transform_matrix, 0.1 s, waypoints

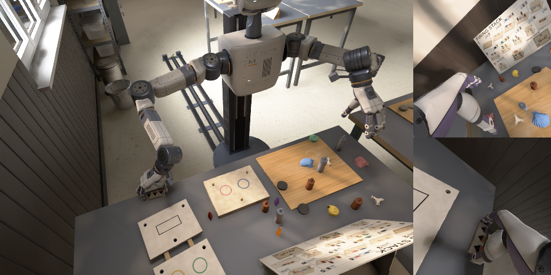R 433 -637 20, 0 1 -100, -11 -99 -1, 77, tips 15 2 125, 24 93 126, 6 93 125, -10 42 56, -22 42 51. L 614 115 269, 0 0 -100, -100 0 0, 96, tips 15 12 123, 21 -106 124, 4 -106 125, -13 -107 122, -28 -104 102. Base. Camera 1032 -553 878, -68 19 -71, 34 94 -8
right matrix: 0.994 -0.110 0.004 0.433 -0.110 -0.994 0.005 -0.637 0.003 -0.005 -1.000 0.020; gripper: 0.077; thumb: 0.015 0.002 0.125; index: 0.024 0.093 0.126; middle: 0.006 0.093 0.125; ring: -0.010 0.042 0.056; little: -0.022 0.042 0.051
left matrix: 0.000 -1.000 0.000 0.614 -1.000 0.000 0.000 0.115 0.000 0.000 -1.000 0.269; gripper: 0.096; thumb: 0.015 0.012 0.123; index: 0.021 -0.106 0.124; middle: 0.004 -0.106 0.125; ring: -0.013 -0.107 0.122; little: -0.028 -0.104 0.102
base: 0.000 0.000 0.000

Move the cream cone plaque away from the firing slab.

right matrix: 0.995 -0.102 0.001 0.433 -0.102 -0.995 0.002 -0.637 0.001 -0.002 -1.000 0.018; gripper: 0.062; thumb: 0.015 0.007 0.125; index: 0.024 0.090 0.126; middle: 0.006 0.090 0.125; little: -0.021 0.041 0.052
